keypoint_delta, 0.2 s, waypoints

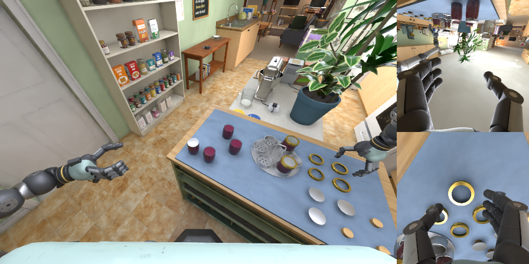R 735 585 318, 0 100 -2, 34 -2 -94, 79, tips 0 -49 145, 23 47 147, 0 47 147, -23 47 147. L -295 427 265, 90 2 44, -44 -1 90, 84, tips 0 52 145, 23 -49 147, 0 -50 147, -23 -49 147. Base. Camera 1544, 0 74 67, 100 0 0

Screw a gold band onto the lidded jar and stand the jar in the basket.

R503511500496500504504501498t500500500i500500500m500500500r500500500 L500500500498500504501500496t500500500i500499500m500500500r500500500 B500500500
